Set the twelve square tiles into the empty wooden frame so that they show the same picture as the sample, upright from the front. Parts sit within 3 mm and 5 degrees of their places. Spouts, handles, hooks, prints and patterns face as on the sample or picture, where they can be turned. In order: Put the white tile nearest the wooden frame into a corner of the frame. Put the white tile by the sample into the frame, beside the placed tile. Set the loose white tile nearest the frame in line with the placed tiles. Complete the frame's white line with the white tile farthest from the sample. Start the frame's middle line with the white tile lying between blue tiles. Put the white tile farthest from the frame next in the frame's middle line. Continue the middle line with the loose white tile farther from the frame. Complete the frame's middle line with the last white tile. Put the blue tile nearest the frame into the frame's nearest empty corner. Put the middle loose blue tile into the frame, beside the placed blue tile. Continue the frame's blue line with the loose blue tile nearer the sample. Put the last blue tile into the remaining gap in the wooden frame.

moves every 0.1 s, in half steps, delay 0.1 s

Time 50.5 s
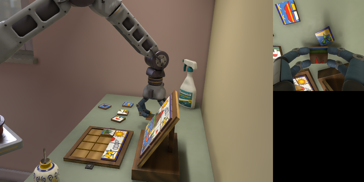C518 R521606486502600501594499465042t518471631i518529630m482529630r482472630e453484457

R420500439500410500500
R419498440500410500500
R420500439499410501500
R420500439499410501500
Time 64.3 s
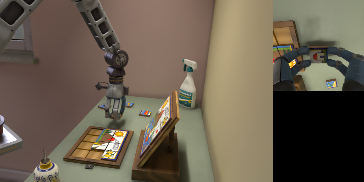C518 R482607488501600501516499599042t519471631i518530631m482529631r482472630e434469461

R479498385500416500500
R479500385499416501500
R479500385499416501500
R478500386499416499500
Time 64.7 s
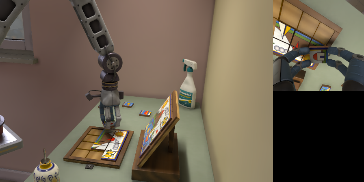C518 R478606465500600501459499591042t519471631i518530631m482529631r482472630e433463448

R478500386499414499500
R478502386499416499500
R480504387499418501500
R481508403500430500500
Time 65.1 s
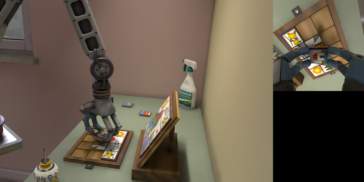C518 R474606442501600501416501554042t519471631i518530631m482529631r482472630e432459435

R486512424500442500500
R491514451499460499500
R495512470497476500500
R497508486
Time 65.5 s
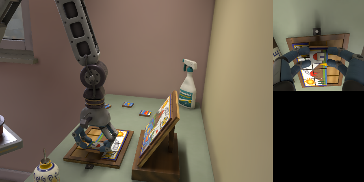C518 R471609428501600501402501521042t519471631i518530631m482529631r482472630e433459426

R498502493499496501500
hold
hold
R501500501
hold
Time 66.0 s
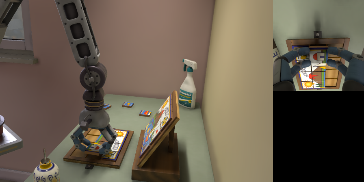C518 R471609426500600500402500517042t519471631i518530631m482529631r482472630e434460425

hold
hold
R501500501
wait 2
R500500500501500499500
hold
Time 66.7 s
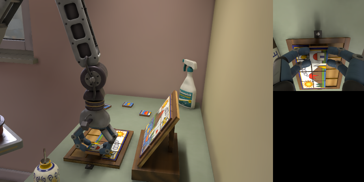C518 R471610427500600500402500518042t519471631i518530631m482529631r482472630e434460425

R499504499
R500510500499498499500
R501516499
R500516500
